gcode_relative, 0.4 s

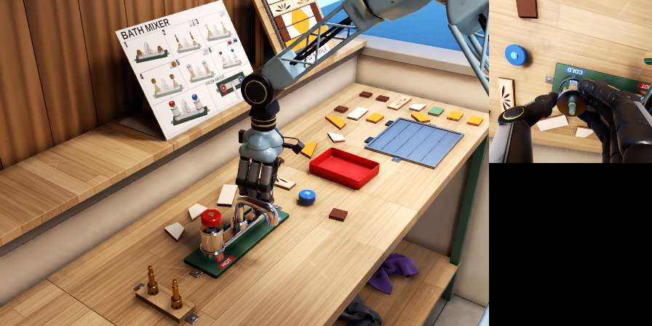R 757 -164 93, 0 0 -100, -14 99 0, 46, tips 0 -33 176, 30 24 176, 0 36 179, -30 23 176. Camera 110 794 820, 52 -70 -49, -81 -59 -2

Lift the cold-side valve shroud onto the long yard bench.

G91 G1 X0.0 Y-0.2 Z0.1 A-0.3 B0.0 C41.5 S30.6
M100 (thumb) 0.0 1.8 -0.4
M100 (index) 0.0 -1.1 0.1
M100 (middle) 0.0 -1.3 0.0
